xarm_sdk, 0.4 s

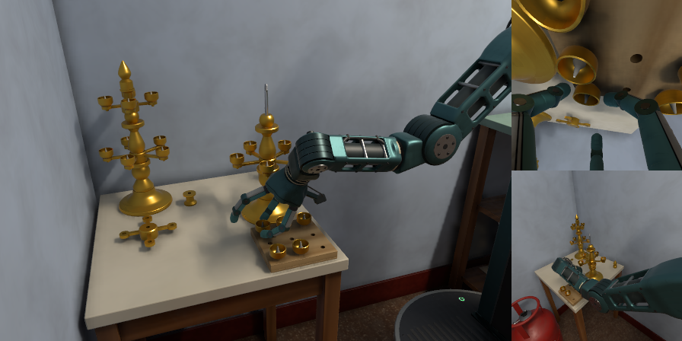R 673 -94 767, 52 -17 -84, 50 86 13, 72, tips 0 -49 152, 17 10 153, -56 33 153. Base. Camera 890 656 1252, -25 -88 -41, -96 28 -3
arm.set_servo_cartesian([673.4, -93.9, 766.7, 171.4, 31.9, 145.5])
arm.set_gripper_position(416)
arm.move_thumb(0.0, -48.6, 152.4)
arm.move_index(17.0, 9.8, 152.5)
arm.move_middle(-56.4, 32.6, 152.7)
base.move(0.0, 0.0, 0.0)

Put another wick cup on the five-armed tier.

arm.set_servo_cartesian([673.3, -94.0, 766.6, 171.4, 31.9, 145.4])
arm.set_gripper_position(346)
arm.move_thumb(0.0, -38.6, 152.4)
arm.move_index(9.4, 5.1, 152.8)
arm.move_middle(-56.6, 32.8, 152.6)
base.move(0.2, 0.0, 0.0)
